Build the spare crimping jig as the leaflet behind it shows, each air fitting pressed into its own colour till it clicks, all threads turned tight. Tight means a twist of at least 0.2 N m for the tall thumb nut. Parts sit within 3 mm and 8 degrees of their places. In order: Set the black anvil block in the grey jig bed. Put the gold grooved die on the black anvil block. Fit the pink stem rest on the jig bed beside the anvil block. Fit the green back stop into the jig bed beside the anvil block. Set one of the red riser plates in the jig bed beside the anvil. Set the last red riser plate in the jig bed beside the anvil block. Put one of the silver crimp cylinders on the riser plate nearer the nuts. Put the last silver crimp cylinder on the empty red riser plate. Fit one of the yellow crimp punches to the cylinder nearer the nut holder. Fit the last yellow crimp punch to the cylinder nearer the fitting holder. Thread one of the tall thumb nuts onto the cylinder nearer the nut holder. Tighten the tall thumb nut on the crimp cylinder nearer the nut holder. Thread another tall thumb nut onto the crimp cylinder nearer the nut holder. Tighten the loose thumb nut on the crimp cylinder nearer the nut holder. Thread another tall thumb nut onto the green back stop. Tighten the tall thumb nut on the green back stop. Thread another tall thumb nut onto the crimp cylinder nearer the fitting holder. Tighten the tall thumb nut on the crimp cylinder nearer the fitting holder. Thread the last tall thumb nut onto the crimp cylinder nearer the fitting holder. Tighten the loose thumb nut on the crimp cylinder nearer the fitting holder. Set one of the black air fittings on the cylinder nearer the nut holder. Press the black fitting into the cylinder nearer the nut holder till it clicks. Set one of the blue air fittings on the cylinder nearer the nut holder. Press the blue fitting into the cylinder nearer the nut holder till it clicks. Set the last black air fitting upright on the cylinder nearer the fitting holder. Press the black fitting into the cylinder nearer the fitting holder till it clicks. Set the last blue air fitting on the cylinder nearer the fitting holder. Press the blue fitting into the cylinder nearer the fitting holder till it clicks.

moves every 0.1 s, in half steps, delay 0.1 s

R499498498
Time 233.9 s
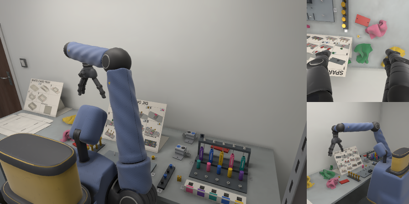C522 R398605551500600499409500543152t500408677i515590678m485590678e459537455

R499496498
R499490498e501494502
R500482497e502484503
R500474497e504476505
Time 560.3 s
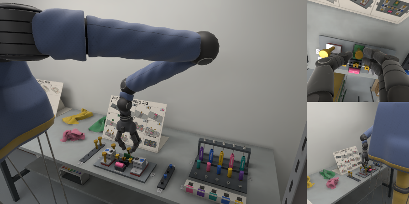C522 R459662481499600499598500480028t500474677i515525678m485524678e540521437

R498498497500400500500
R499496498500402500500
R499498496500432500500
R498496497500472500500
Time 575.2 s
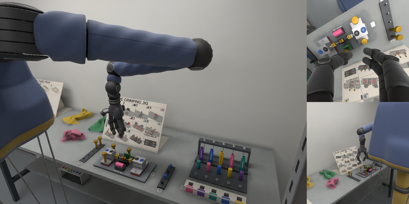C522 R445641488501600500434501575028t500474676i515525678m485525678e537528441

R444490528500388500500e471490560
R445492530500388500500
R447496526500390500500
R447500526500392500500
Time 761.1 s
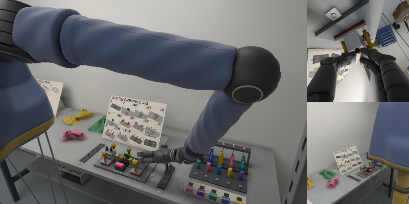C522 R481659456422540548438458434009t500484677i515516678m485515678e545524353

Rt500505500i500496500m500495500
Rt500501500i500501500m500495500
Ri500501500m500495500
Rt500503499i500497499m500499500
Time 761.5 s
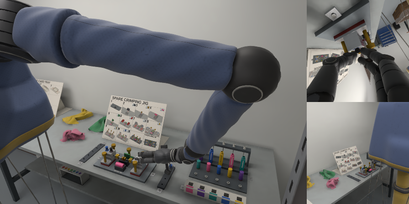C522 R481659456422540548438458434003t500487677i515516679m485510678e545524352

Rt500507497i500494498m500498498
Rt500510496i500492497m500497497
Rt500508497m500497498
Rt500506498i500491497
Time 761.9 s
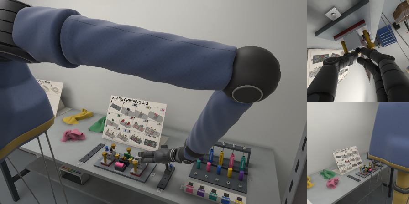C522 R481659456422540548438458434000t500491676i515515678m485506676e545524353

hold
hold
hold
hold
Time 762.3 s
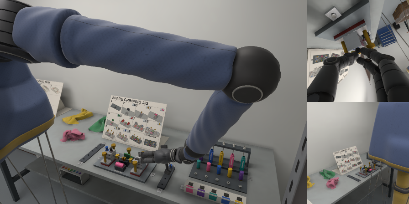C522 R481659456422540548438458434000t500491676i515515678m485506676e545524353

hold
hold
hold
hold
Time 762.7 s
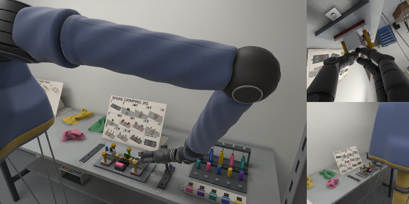C522 R481659456422540548438458434000t500491676i515515678m485506676e545524353

hold
hold
hold
hold
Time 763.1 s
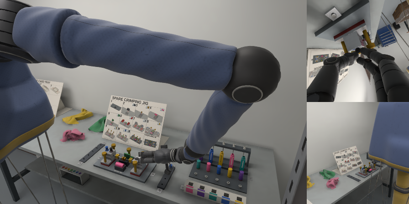C522 R481659456422540548438458434000t500491676i515515678m485506676e545524353

hold
Rt500504499i500492498
Rt500501499i500497499
Rt500499500i500501500m500501500
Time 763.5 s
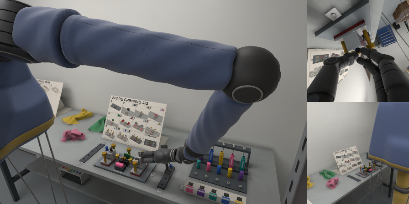C522 R481659456422540548438458434000t500491676i515515679m485506676e545524353

Rt500498500i500502500m500502500
Rt500497500i500503500m500504500
Rt500496499i500504499m500505500
Rt500496499
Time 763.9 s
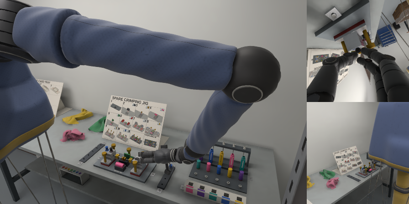C522 R481659456422540548438458434002t500488676i515518679m485508676e545524352

Rt500497500i500500499
Ri500498500
R498498497505500496500
R498498497510500493500t500498501m500502501
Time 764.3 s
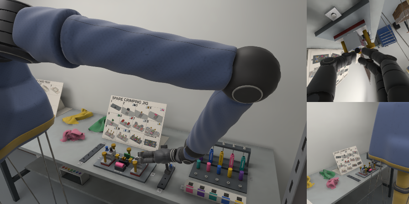C522 R481659456422540549438458434008t500485676i515519678m485511676e545524353

R498498497508500494500i500499500m500503501
Ri500499500m500504501
Rt500499500m500503501
Rt500499500i500499500m500503501
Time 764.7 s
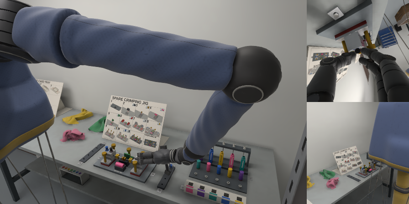C522 R481659456423540550436463432010t500483676i515517678m485514677e545524352

hold
hold
hold
hold
R497498500502508499500
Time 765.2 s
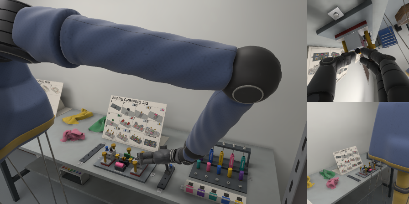C522 R481659456423540550436463432011t500482676i515517678m485516678e545524351

R497498500502516499500
R499498496500520500500
R500496497500518500500
R499496498500512500500
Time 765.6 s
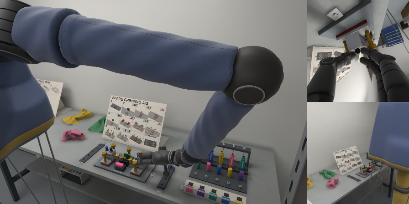C522 R481659456428540557430464438012t500482676i515517678m485516678e544524348

R498498501
hold
hold
hold
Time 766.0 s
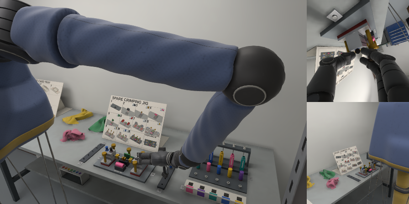C522 R481659456431540560427464442012t500482676i515517678m485516678e544524347

hold
Rt500505500i500495500m500496500
R497498500
Ri500495500m500496500
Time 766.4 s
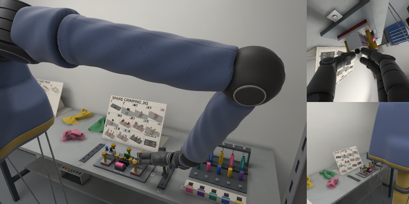C522 R481659456431540561427464442010t500483676i515516678m485516678e544524347

Rt500499500i500500499m500496501
Ri500500499m500496500
Rm500495500
Rt500503499i500497499m500499499
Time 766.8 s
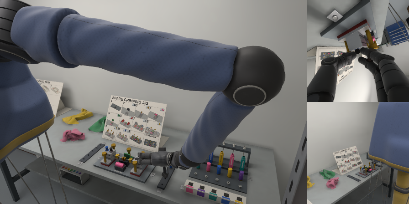C522 R481659456431540561427464442006t500484677i515515678m485511678e544524347

Rt500506498i500495499m500498499
Ri500496499m500500499
Rt500504499
Ri500495498
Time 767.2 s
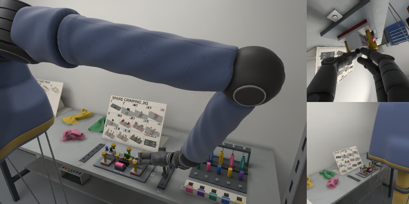C522 R481659456431540561427464442003t500487676i515515678m485509677e544524347

hold
hold
R497496500
R497494500
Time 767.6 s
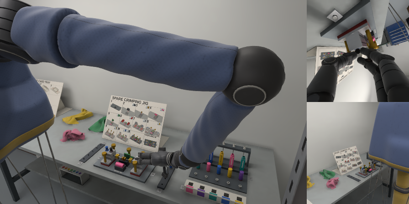C522 R481659456431540561427464442003t500487676i515515678m485509677e544524347

R497492500m500499500
R497490500t500504499
Rt500504498i500494498
hold
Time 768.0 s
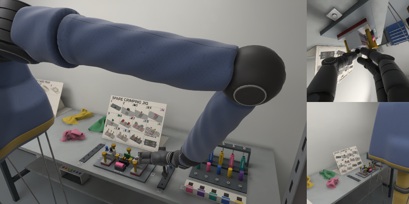C522 R481658456431540561427464442002t500487677i515515678m485508677e544523347

Rt500504498
R499496498m500499499
hold
Ri500493498
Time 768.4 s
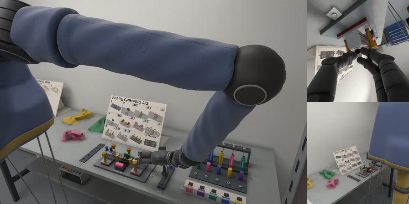C522 R481658456431540561427464442002t500487676i515515678m485508677e544523346

Rt500505498
R497490500
R497482500500498500500
R495478504496494495500m500499500
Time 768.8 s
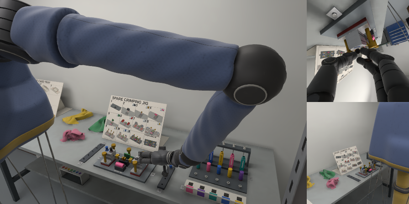C522 R482658456431540561427464442001t500487676i515515678m485507676e544523346

R492480506493488490500
R489486511484480482500t500506498i500492497
R487490513476478473500m500499500
R484486512471480462500
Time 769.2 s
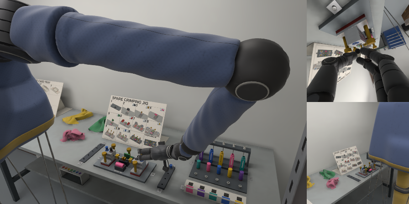C522 R480655457430548553430465438001t500487676i515515678m485506676e544520345

R482484506467482454500i500491497
R479482506467484450500e513486540
R478484507467486447500
R477484510466486443500
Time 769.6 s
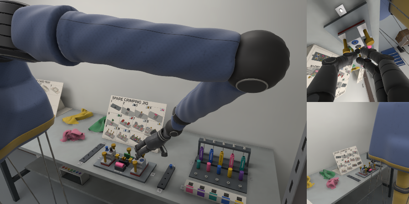C522 R478653459442575532428472436000t500488676i515515678m485505676e545516349

R477486513469486443500
R480490513473488448500
R480490510476490453500
R479492509479492456500
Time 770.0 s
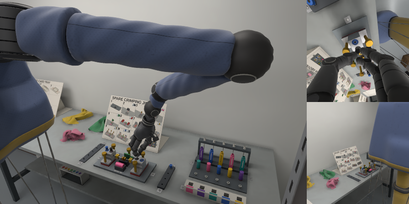C522 R475652460474596510427487433000t500488676i515515679m485505676e549518371

R480494507481492459500
R480498507482492463500
R482498506484494467500
R485498507487494470500
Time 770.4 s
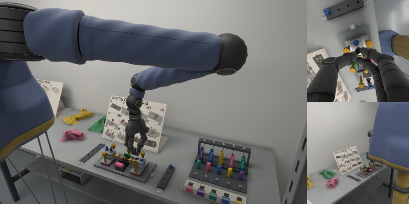C522 R473651461501600497428499430000t500488676i515515679m485505676e549522403

R485500504489494473500
R485502504489496476500
R484502502489496476500e455488638
R485504504489496476500e441466656
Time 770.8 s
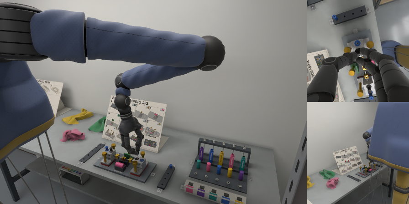C522 R471651462520597490432506427000t500488676i515515679m485505676e542525430

R486504505492496476500e428456659
R487508503491496479500e430468635
R491512502493498485500e448478593
R496516498e470492546
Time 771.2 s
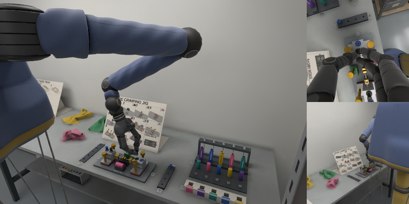C522 R470653463536592485436513424000t500488676i515515679m485505676e528518461

R498510497
hold
R497498500
hold
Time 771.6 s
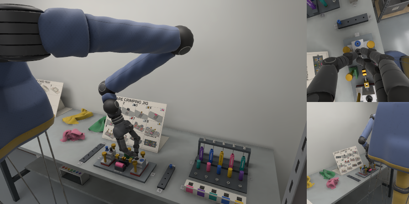C522 R470655462538591484436514424000t500488676i515515679m485505676e524517468

hold
hold
hold
hold
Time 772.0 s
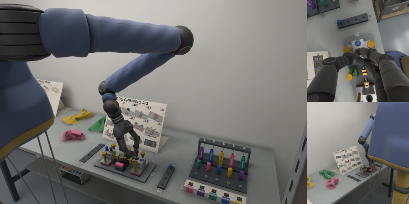C522 R470655463538591484436513424000t500488676i515515679m485505676e524517468

hold
R496500495e497494502
R496502495e491484512
R496502498e490484513
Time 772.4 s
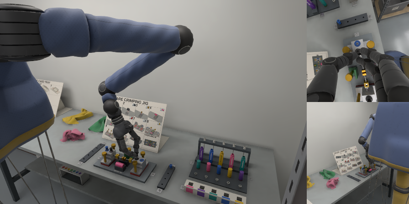C522 R469655462538591484436514424000t500488676i515515679m485505676e523517469

R496502498e496484508
R497502500i500490496m500499500
R497502500
R499502498
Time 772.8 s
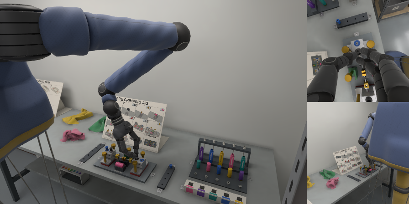C522 R469656462539591484436514424000t500488676i515515678m485505676e521514472

R498502497
hold
R497500500
hold
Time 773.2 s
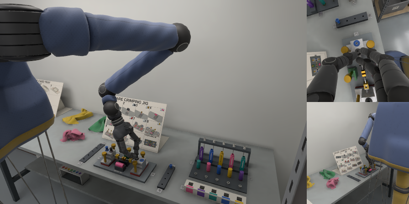C522 R469657462538591484436513424000t500488676i515514678m485504676e521514472

hold
R496498498
hold
hold
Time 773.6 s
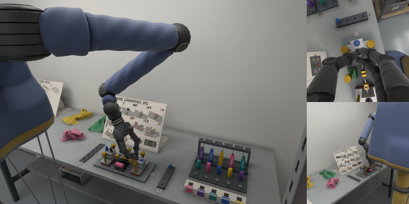C522 R469658462538591484436513424000t500488676i515514678m485504676e521515472

hold
R497498500
R496500501
hold
R497500500
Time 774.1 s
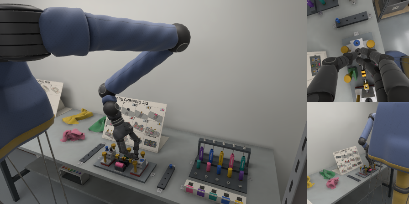C522 R469658462538591484436513424000t500488676i515514678m485504676e521515472

R497500500
hold
hold
hold
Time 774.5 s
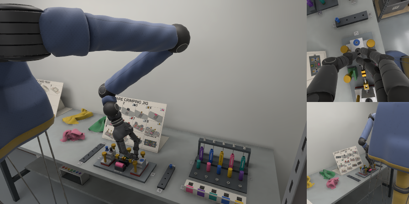C522 R469658462538591484436513424000t500488676i515514678m485504676e521515472

hold
Rt500503499i500495498
Rt500499500i500499500
Rt500498500i500502500m500502500
Rt500497500i500503500m500503500
Rt500497500i500504500m500505500
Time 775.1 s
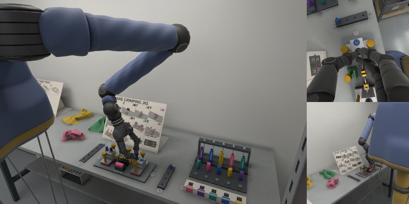C522 R469658462538591484436513424002t500486677i515515679m485505676e521515472

Rt500495500i500505500m500510501
Ri500502500m500510502
Rm500508502
Ri500499500m500505501
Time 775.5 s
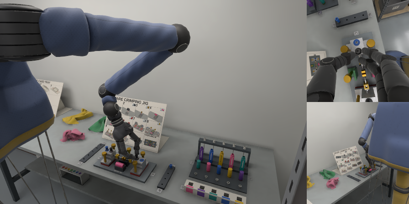C522 R469658462538591484436513424013t500481677i515520679m485513677e521515472

hold
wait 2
Rm500501500
R498496497
hold
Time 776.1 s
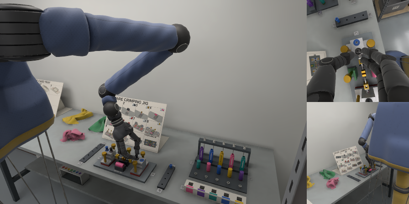C522 R469658462538591484436513424016t500480677i515519678m485518678e521515472

R497496500
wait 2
R497486500e500480503
R496464498e498458507
R498440497502490506500e520440480
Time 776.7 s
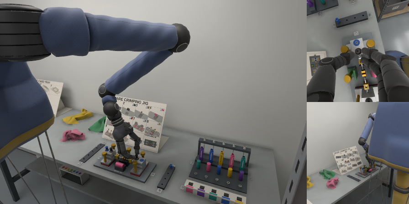C522 R469657462538591484436514424016t500480677i515519678m485519678e520514473

R499424496507474515500e559430422
R502426493507464522500e581432379
R507440492505462524500
R504462492504462525500
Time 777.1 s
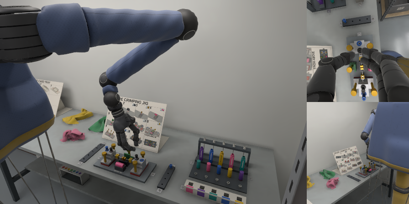C522 R469643462532595492447511416016t500480677i515519678m485519678e529500461

R504470495501464524500
R503500498500462526500
R502538499499460528500
R504556499500462526500
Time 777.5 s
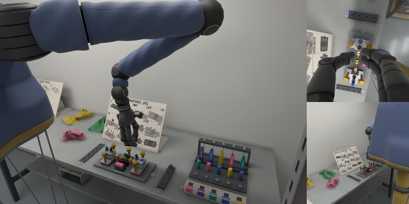C522 R470639461515599500471504404016t500480677i515519678m485519678e543496432

R503550500499472518500e522550407
R499538498499486511500e514550436
hold
R497502500501498502500
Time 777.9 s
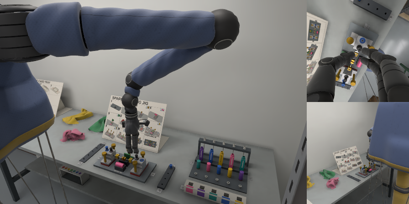C522 R470650461501600500490500400016t500480677i515519678m485519678e548506415

R497498500
hold
hold
hold
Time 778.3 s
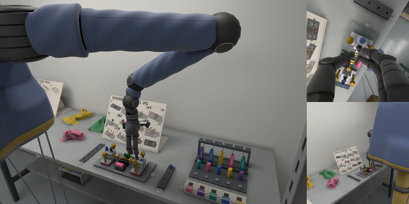C522 R470650461500600500491500400016t500480677i515519678m485519678e548507413

hold
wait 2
R496498498500502500500
R495504496502508499500e505522476
R494510495504518499500e507540457
